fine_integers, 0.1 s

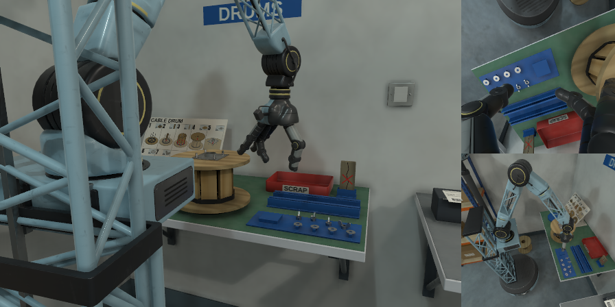R 565 -207 1018, 1 3 -100, 50 87 3, 78, tips 0 -59 176, 30 121 160, 0 43 173, -30 123 159. Base. Camera -392 -371 1231, 93 30 -20, 30 -95 -1
56495,-20727,101811,8084,30320,441,7835,0,-5898,17598,3034,12129,16007,0,4267,17304,-3034,12284,15873,0,0,0

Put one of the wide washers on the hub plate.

55090,-23937,97198,4333,31114,445,6120,0,-4998,17598,3034,12404,15769,0,3267,16004,-3034,12459,15725,-13,0,-3
